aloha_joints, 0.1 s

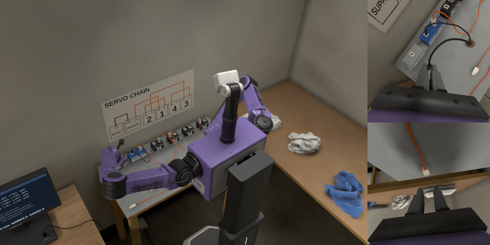R joints 106 32 35 126 38 114 -35, 333 -308 72, 0 -75 -67, 100 1 0, 26. L joints 165 73 -6 115 104 41 -67, 484 347 157, 37 -37 -85, -89 -40 -22, 11. Torso joints 790. Base. Camera -698 775 1550, 60 -43 -67, -58 -81 0
[2.885, 1.275, -0.101, 2.009, 1.814, 0.722, -1.165, 0.12, 1.854, 0.558, 0.614, 2.196, 0.655, 1.991, -0.611, 0.28, 0.790, 0.000, 0.000, 0.000]

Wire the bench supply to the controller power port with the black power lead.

[2.503, 1.325, 0.295, 1.783, 2.122, 0.863, -1.456, 0.00, 1.854, 0.558, 0.614, 2.194, 0.655, 1.990, -0.612, 0.28, 0.790, 0.000, 0.000, 0.000]
